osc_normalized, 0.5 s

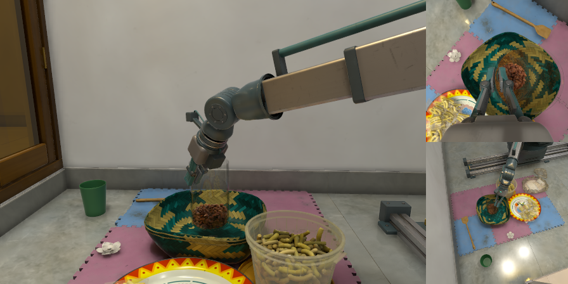R 540 654 185, 45 38 -81, 64 -77 0, 8. Camera -208 555 450, 97 6 -23, 6 -100 -1

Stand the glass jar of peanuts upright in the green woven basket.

[-0.008, 0.009, -0.150, 0.000, 0.000, 0.000, 0.97]
